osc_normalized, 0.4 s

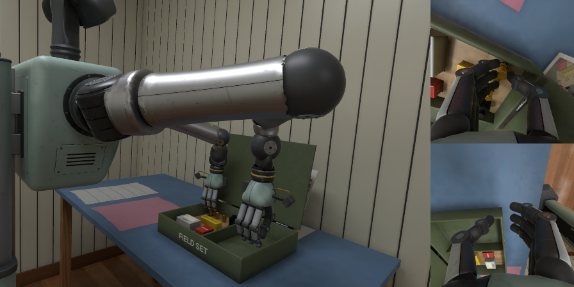R 412 -352 962, 1 1 -100, -100 0 -1, 28, tips 0 -24 145, 23 22 146, 0 22 146, -23 22 147. L 665 75 869, -4 3 -100, 94 35 -3, 14, tips 0 16 145, 23 -12 146, 0 -15 147, -23 -11 147. Base. Camera -158 -752 1266, 70 71 -11, 72 -70 7

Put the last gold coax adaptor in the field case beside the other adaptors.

[0.000, -0.003, -0.001, 0.000, 0.000, 0.000, 0.55, 0.000, 0.000, 0.000, 0.000, 0.000, 0.000, 0.000, 0.000, 0.000, 0.000, 0.000, 0.000, -0.003, -0.003, -0.022, 0.076, 0.012, 0.000, 1.00, 0.000, 0.000, 0.000, 0.000, 0.000, 0.000, 0.000, 0.000, 0.000, 0.000, 0.000, 0.000, 0.000, 0.000, 0.000]
